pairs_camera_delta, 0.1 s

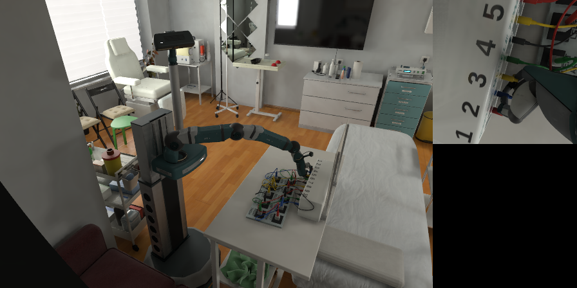R 585 177 1717, 80 23 55, -30 95 4, 0, tips 15 35 106, 19 56 108, 6 45 63. Base. Camera 1915, -3 -87 -49

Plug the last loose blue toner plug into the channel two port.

position x=+2 y=-1 z=+1 rotation rx=+0.0 ry=-0.4 rz=-0.2 grip=-1 thumb thumb_x=+5 thumb_y=+18 thumb_z=-10 index index_x=+4 index_y=-18 index_z=-12 middle middle_x=+0 middle_y=+0 middle_z=+0 | base forward=+0 left=+0 turn_left=+0.0
